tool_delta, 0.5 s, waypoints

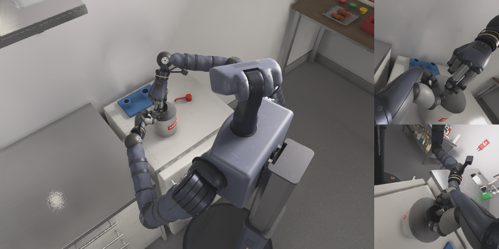R -148 1043 921, -1 100 -1, -34 -1 -94, 38, tips 14 20 124, 24 73 125, 6 73 124, -10 40 61, -21 40 54. L -185 1071 887, 68 44 59, 65 2 -76, 12, tips 20 -25 124, 18 -61 123, 6 -44 72, -10 -41 64, -21 -39 58. Base. Camera 1220, -2 79 61, 100 3 0

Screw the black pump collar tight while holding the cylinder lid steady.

R500499502500500614486t503507499i499496499m500498500r500501496l500501497 L489500505499498499508t495502500i497490502m500500500r500500499l501500499 B500500500
